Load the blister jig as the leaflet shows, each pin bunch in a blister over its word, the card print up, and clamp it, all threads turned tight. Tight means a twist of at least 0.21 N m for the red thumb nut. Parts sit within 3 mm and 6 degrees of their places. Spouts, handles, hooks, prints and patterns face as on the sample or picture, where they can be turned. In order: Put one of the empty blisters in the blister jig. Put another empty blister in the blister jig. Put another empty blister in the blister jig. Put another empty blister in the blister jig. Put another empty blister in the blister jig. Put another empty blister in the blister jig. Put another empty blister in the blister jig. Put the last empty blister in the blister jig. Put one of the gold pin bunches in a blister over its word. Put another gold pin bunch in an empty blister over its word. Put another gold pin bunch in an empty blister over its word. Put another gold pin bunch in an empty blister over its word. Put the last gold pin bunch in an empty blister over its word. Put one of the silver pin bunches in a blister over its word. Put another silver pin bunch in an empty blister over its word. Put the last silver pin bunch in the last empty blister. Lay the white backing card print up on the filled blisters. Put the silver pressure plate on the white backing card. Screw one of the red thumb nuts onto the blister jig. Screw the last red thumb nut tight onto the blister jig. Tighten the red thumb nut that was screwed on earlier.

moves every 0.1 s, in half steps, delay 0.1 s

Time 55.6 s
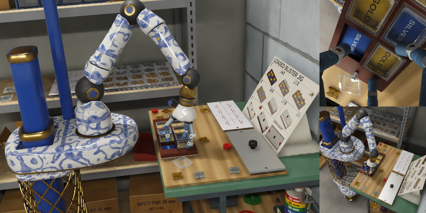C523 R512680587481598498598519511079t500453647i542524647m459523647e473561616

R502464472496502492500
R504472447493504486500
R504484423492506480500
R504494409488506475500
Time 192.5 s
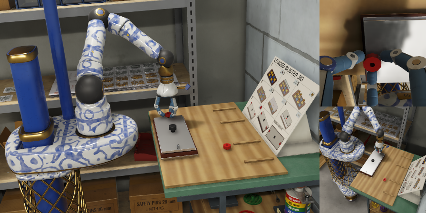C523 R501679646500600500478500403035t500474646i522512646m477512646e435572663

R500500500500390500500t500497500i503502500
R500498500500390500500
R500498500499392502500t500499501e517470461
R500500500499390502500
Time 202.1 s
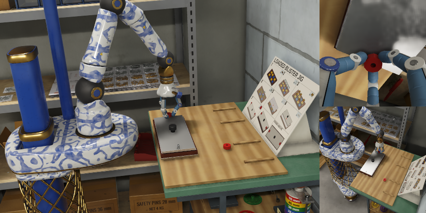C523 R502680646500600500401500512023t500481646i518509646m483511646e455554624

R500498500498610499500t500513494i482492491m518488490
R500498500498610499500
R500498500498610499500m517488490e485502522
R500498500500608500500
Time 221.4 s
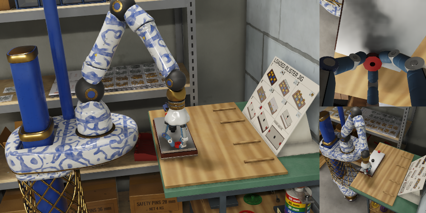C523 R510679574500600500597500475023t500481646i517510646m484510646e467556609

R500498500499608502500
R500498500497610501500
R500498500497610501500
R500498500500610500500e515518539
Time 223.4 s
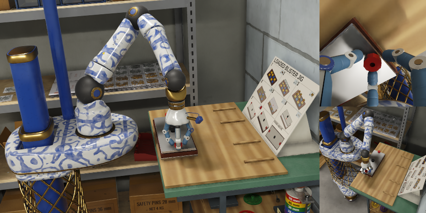C523 R510679574500600500424500435039t500473646i524514646m476514646e477569631

R500500500500390500500
R498498499500390500500
R500498500500392500500
R500500500502392501500e484480463
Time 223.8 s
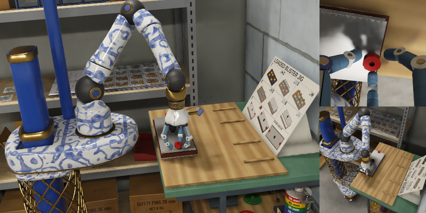C523 R510679574500600500494500400041t500472646i525514646m475514646e472562622

R500500500502392501500
R500500500502390501500
R500498500503390499500
R500498500501390498500e487486469
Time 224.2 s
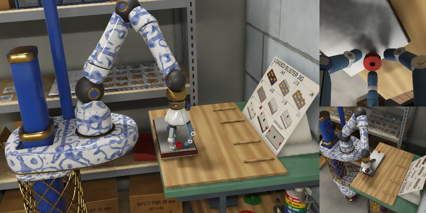C523 R510679574500600500568500426041t500472646i525514646m475514646e469558614

R500500500500390500500
R499500502500390500500
R500500500502390501500
R498500499502392501500
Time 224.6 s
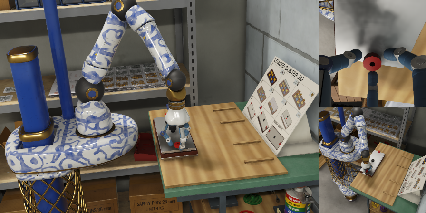C523 R510679574500600500600500499041t500472646i525514646m475514646e467556608

R500498500500392500500
R500498500500390500500
R500500500502392501500
R500500500502392501500
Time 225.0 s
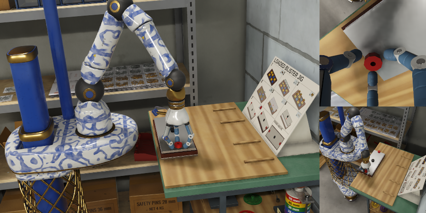C523 R510679574500600500571501571041t500472646i525514646m475514646e465555602

R500500500503390499500e492498483
R500500500501390498500
R500500500500390500500
R500500500500390500500
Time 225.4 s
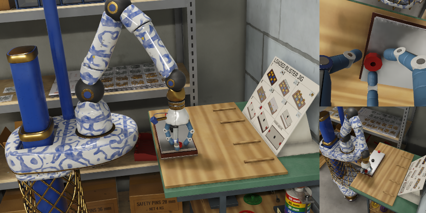C523 R510679574500600500497500600041t500472646i525514646m475514646e463554598

R500500500502390501500t500501500i498499500m502499500
R500500500503392499500t500507500i493497500m507496500
R500498500501398498500t500511500i490495500m510494500
R500498500500436500500t500510500i491495500m509495500
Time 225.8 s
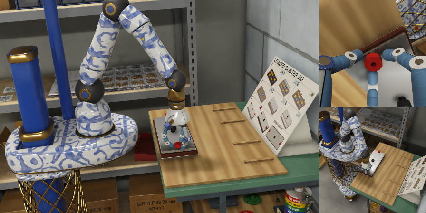C523 R510679574500600500427500569029t500478646i520512646m480511647e461554593

R500500500500476500500t500502499i496497498m505498498
Rt500505496i490493494m512495493
Rt500510494i484490490m517491490
R500500500500508500500t500507497i489493494m512494494
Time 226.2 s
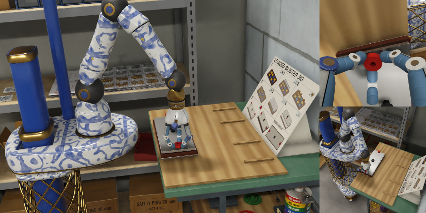C523 R510679574500600500420500560024t500481645i517511646m482509646e461554593

R500498500500546500500t500507497
R500498500500586500500
R500498500500606500500t500508497i488493494m512493494e508500524
R500498500499608502500t500509496i486493493m514492493
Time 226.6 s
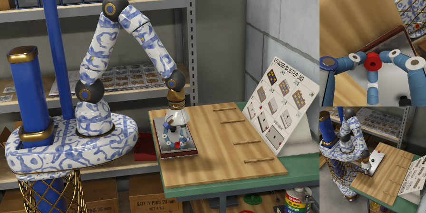C523 R510679574500600500461500592024t500481645i518510646m483510646e462554596

R500498500499610502500t500511495i484492491m515491491
R499498497497608501500i483492491m516490491
R498498499498610499500
R500498500500610500500
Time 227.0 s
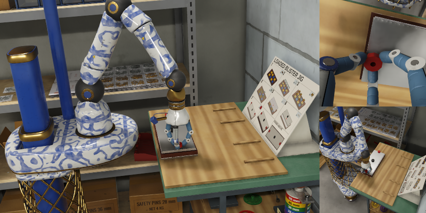C523 R510679574500600500539500592023t500481645i517510646m483510646e464554600

R500498500500610500500
R500498500499610502500
R500498500499608502500e511506529
R500498500500610500500
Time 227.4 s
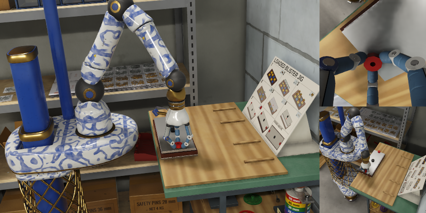C523 R510679574500600500594500535023t500481645i517510646m483510646e466556605

R500498500498610499500
R500498500498610499500
R500498500500608500500
R500498500500608500500e514512536
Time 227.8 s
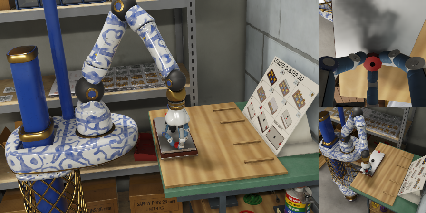C523 R510679574500600500590500457023t500480645i517510645m483509646e468557610

R500498500499610502500t500512494m515490491
R500498500497610501500
R500498500498610499500
R500498500500610500500
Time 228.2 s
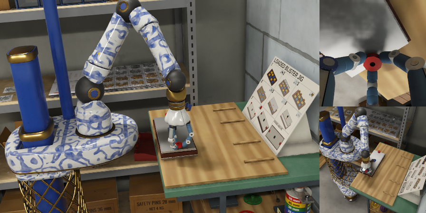C523 R510679574500600500531500405023t500481645i517510645m483509646e471560619

R500498500500608500500
R501498498498608499500e517526546
R500498500498608499500
R500498500499610502500
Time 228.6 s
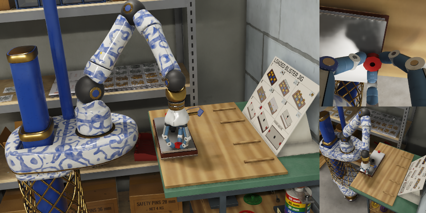C523 R510679574500600500453500412023t500481645i517510645m482509646e475566627

R501498498500610500500i485491492m516490491
R501498498500610500500t500509496i489493494m512492494
R500498500500610500500t500503499i496497498m504497498e520540542
R501498498499602502500t500499500i501500500m500501500
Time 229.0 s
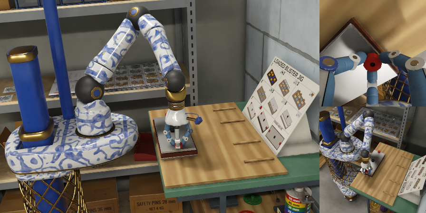C523 R510679574500600501404501473024t500480645i517510645m482509646e479573635

R501498498499566502500t500499500i501501500m499500500
R501498498500518500500t500498500i501501500m499500500
R500500500500460500500t500497500i502501500m499499499
R499500502500414500500t500495500i504502500m496501499
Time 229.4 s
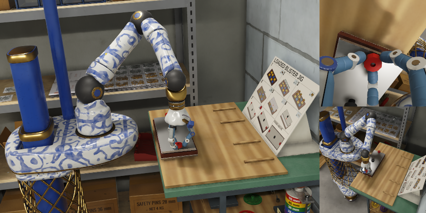C523 R510679574500600500401500489029t500478645i519512646m479511647e480575637

R498500499500392500500t500495500i505502500m495503499
R498500499500390500500t500496501m496503501e481464463
R500500500500390500500i503501501m498502501
R500498500502390501500t500498501
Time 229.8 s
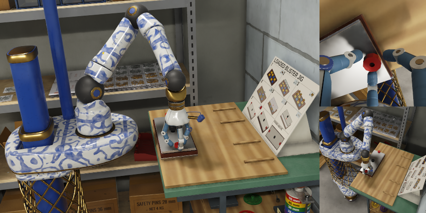C523 R510679574500600500438500421040t500473646i523514646m475514647e476567629

R500498500502390501500
R500500500501392498500e483476462
R500500500501392498500
R500498500500392500500
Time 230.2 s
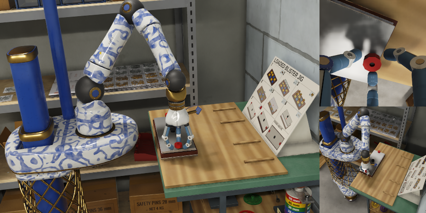C523 R510679574500600500513500401041t500472647i524514647m475514647e472561621

R500498500502390501500
R499500502502390501500
R500500500500390500500
R500500500500390500500
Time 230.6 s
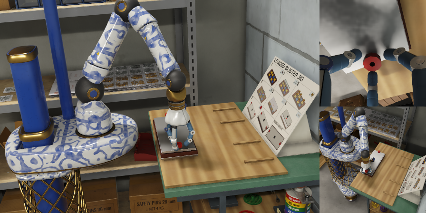C523 R510679574500600500581500442041t500472647i525514647m475514647e469558612

R500500500502390501500
R500498500502392501500e490494476
R498498499500392500500
R500500500501390498500
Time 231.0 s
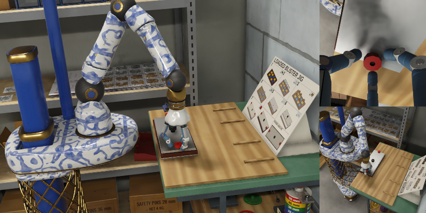C523 R510679574500600500598500518041t500472647i525514647m475514647e466556606

R500500500502390501500
R500500500502390501500
R500500500500392500500
R500500500501392498500
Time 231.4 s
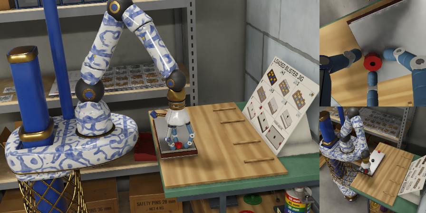C523 R510679574500600500554500584041t500472647i525514647m475514647e464555601

R500500500502392501500
R500500500502392501500e496498485
R500498500501390498500
R500498500501390498500t500503500i497499500m503499500
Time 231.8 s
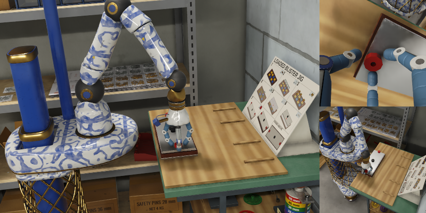C523 R510679574500600500478500597041t500472647i525514647m475514647e463554597

R498500499500390500500t500508500i492496500m508496500
R500500500500398500500t500512500i489494500m511494500
R499500502500436500500t500502500i496498499m504498499
R500500500500478500500t500506497i491494495m509495495
